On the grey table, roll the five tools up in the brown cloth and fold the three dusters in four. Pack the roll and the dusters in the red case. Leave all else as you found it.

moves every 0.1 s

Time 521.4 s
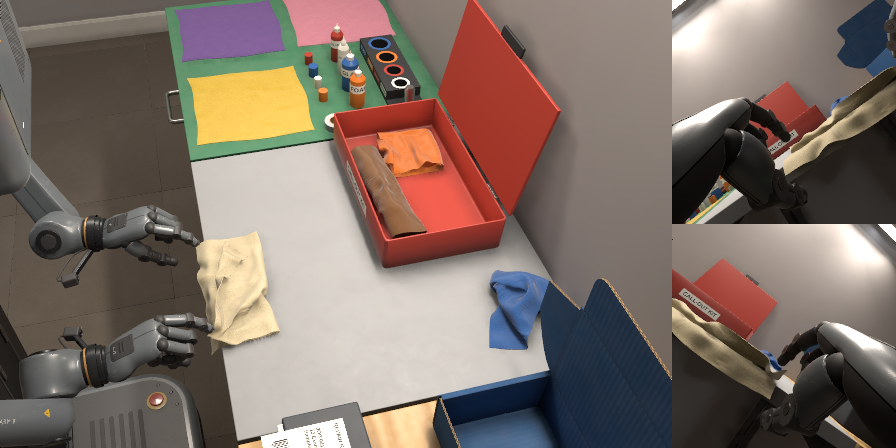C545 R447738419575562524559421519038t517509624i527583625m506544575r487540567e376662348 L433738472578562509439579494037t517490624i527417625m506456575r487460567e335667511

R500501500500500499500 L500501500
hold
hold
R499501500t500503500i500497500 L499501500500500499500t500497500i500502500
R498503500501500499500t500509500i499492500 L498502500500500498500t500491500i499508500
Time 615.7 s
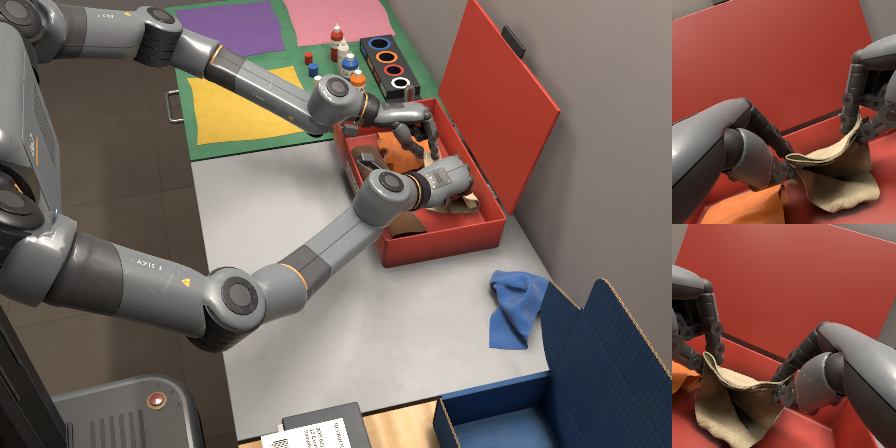C545 R557721497531581549584452527000t516537624i524552625m506545563r486543556e467684397 L549722521553582477416547473000t514463624i524449625m506455564r486457557e419674545

R496504499499501503500 L496503499499501503500
R496503499499500502500 L497503499500501502500
R497503499499500502500 L497504500500500502500
R496504499500500503500 L497503500499500503500
R496503500500501503500 L497503499499501503500
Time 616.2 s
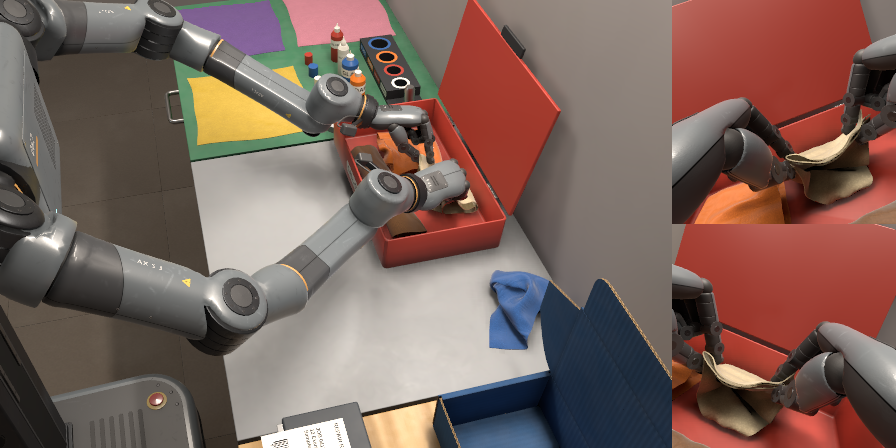C545 R555724497527583548586457526000t516537624i524552625m506545563r486543556e468683395 L547724521549584476414543473000t514463624i524449625m506455564r486457557e420671547

R496503499499501503500 L497503499499501503500
R496503499499500503500 L496504499
R496503499499500502500 L497503499500501502500
R496503499499501502500 L497503499500501503500
R497504499499501503500 L497502499499500503500
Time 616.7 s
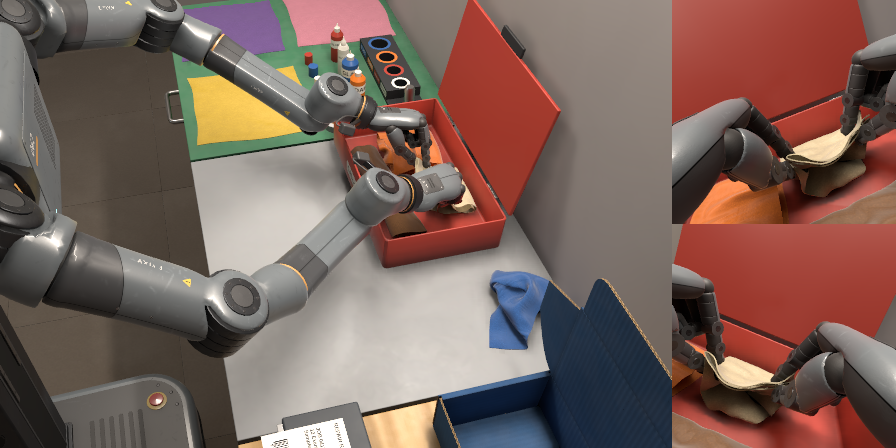C545 R552726496524585546588461526000t516537624i524552625m506545563r486543556e469683394 L545726520544586474411538474000t514463624i524449625m506455564r486457557e420668548

R496503499499500503500 L497503500499500503500
R496503499499500503500 L497503500499501503500
R496504499499501503500 L497504499499501503500
R496503499499501503500 L497503498499501503500
R496503499499501503500 L497503499500501503500
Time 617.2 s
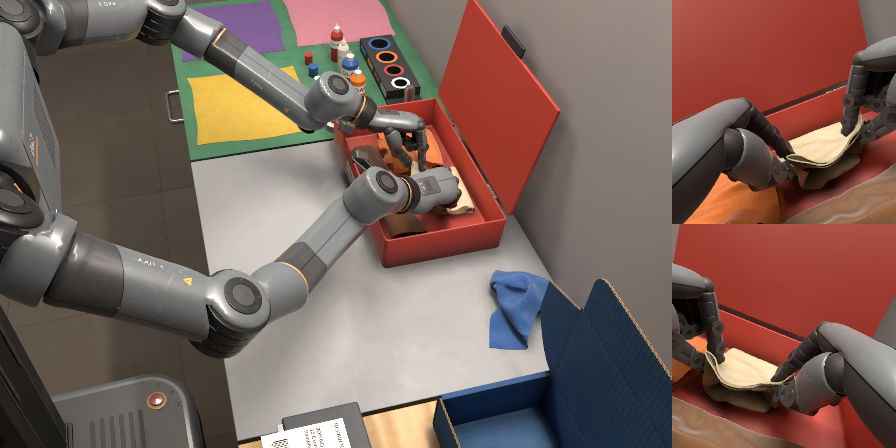C545 R550728496519588544591467526000t515537624i524552625m506545563r486543556e469682393 L544728520539588472409533475000t514463624i524449625m506455564r486457557e421664548

R496503499499501503500 L497503500500501503500
R496504499499500504500 L497503500499500504500
R497504499499500504500e504494499 L497504499499500504500
R497503499499501504500e504494500 L497503499499501504500
R497503499499501504500 L497503499499501504500
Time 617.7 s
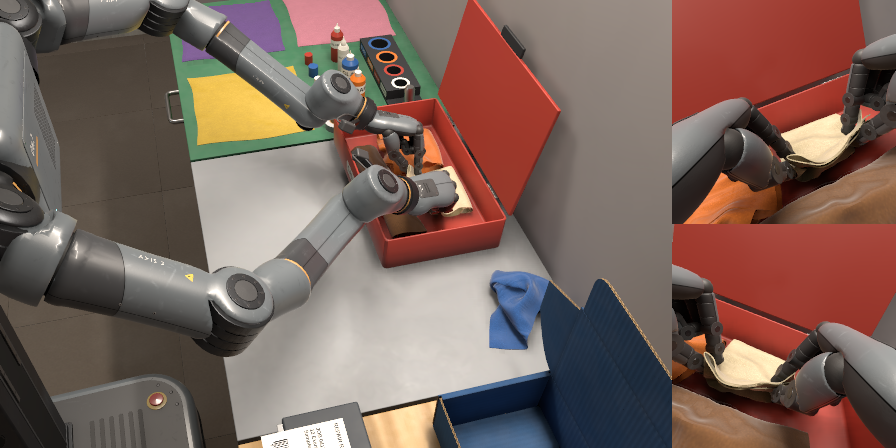C545 R548730495514589543593474525000t515537624i524552625m506545563r486543556e471680393 L542730519533590470407526475000t514463624i524449625m506455564r486457557e424659548

R496504500499500504500 L497503500499500504500
R496504499499500505500 L497504499499500505500
R497503499499501505500 L497503500499501505500
R498502500499501504500 L498502500
R498501500499500502500 L499501500500500502500
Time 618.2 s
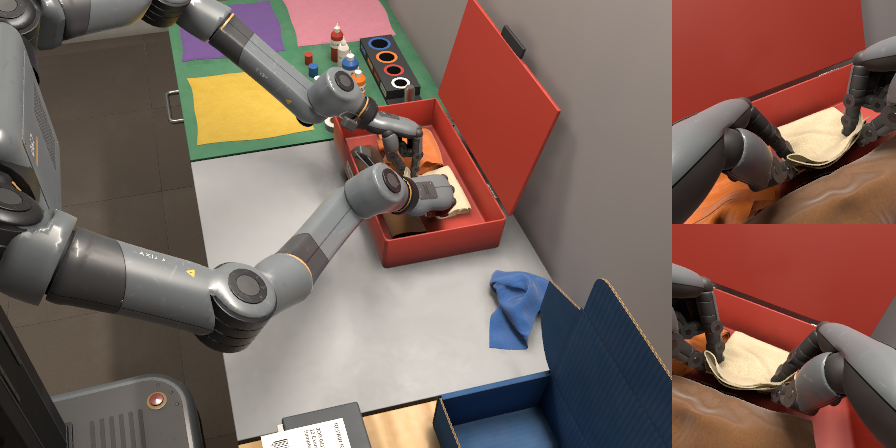C545 R546732495507591541595482524000t515537624i524552625m506545563r486543556e471678393 L540732519526591468405519476000t514463624i524449625m506455564r486457557e426654547

R499501500499500501500
L500500500500500501500
hold
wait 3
Rt502512497i499489496m500500501r500500501 Lt504489497i499510496m500500501r500501501
Rt502502499i500500499m500499505r500499505 L501500500t503499498i500499499m500501505r500502504
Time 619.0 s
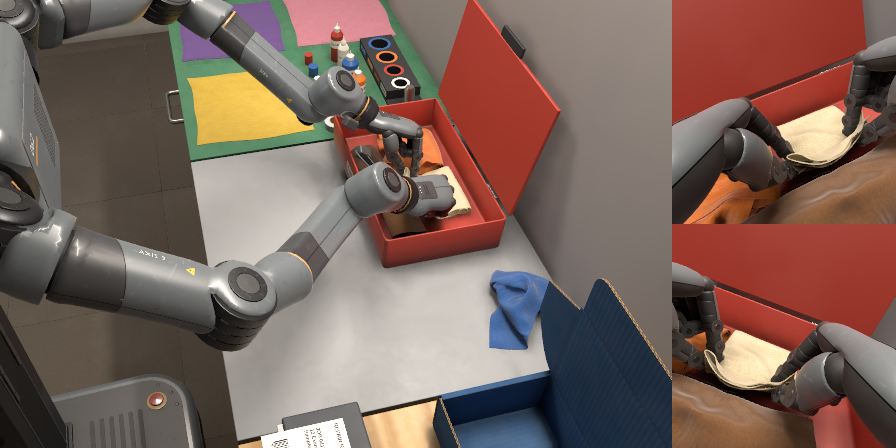C545 R546732495506591540595483524000t515537624i524552625m506545564r486543557e472678394 L540732519525591468405517476000t514463624i524449625m506455564r486458557e427653547

R501499500t501490499i501515501m500501507r500497507 Lt503510500i502483502m500502508r500500506
R502499500t502487500i502519501m500499509r500499506 L502499500t503513500i502479501m500500506r500502508
R502498501t501487500i502519500m500499507r500500506 L502498500t501513500i501484499m500500506r500501506
R501497501t501493500i501507499r500500504 L501497500t500507500i500495499r500501504
R500496500t500498500i500501499 L500496500t500502500m500500503
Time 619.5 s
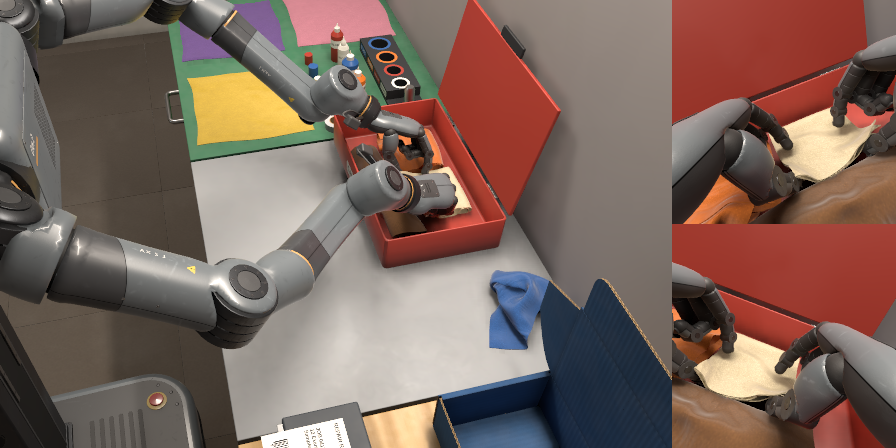C545 R547731495506591540595483525017t517523624i526570626m506543575r487541566e472677394 L541731519525591468405517476017t517477624i526430625m506456574r487460566e428652546

R499494499 L499494500
R498491499 L498491499
R497488499 L496489499
R496485499500500499500 L495485500500500499500
R494481499501500498500 L494481499500500498500
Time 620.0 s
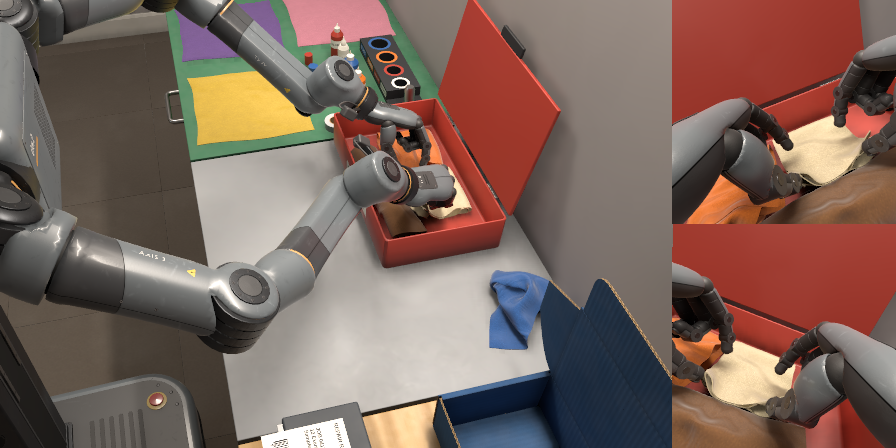C545 R545725494507591540595482524017t517523624i526569625m506543575r487540567e473676392 L539725519526591468405518475017t517476624i526431625m506456575r487459567e426648549

R493477498501500497500e503493487 L493477498501500497500
R493473498501500496500e504491486 L493473498501500496500
R492469498501500496500 L492468497501500495500
R491467498501500496500e503496493 L491467498501500496500e488479510
R491468498501500495500e502492488 L492469498501501496500e489479508
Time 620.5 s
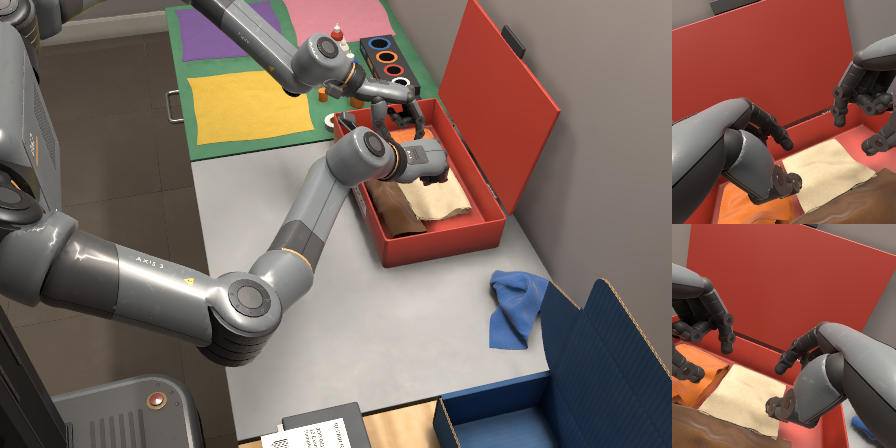C545 R541708493514589542594474524017t517523624i526569625m506543575r487540567e474672385 L535708518533589470407526476017t517476624i526431625m506456575r487459567e420639554

R492472498501500495500 L493472498501500496500
R495480499501499497500 L495480499500500497500
R497487499501499498500 L497487499500501498500
R499494500500500499500 L498494500
L500498500500500499500
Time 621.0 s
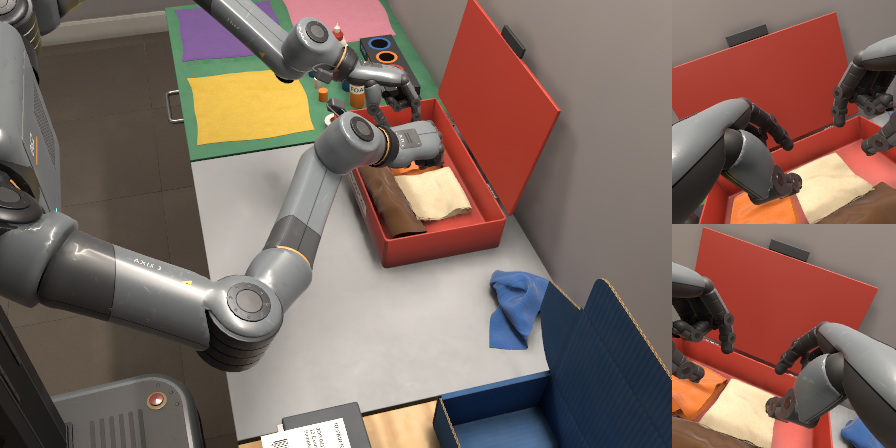C545 R539700493519588543592469524017t517523624i526569625m506543575r487540567e475670381 L533700517537588471408531477017t517476624i526431625m506456575r487459567e416634557

R500500500
hold
R500500499t500499500i500501500
R500500495499499500500
R501499491498497500500i500501500
